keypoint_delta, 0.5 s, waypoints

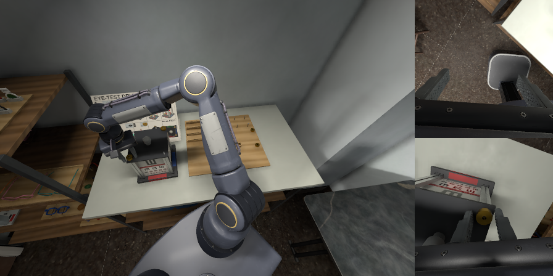R -322 557 336, 0 100 0, -87 0 -50, 35. L -547 428 36, 0 100 0, 74 0 67, 110. Base. Head -42 52. Camera 1602, 0 79 62, 100 0 0

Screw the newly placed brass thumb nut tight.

R500500499460500508542500496 L500500500500500500500500500 B500500500
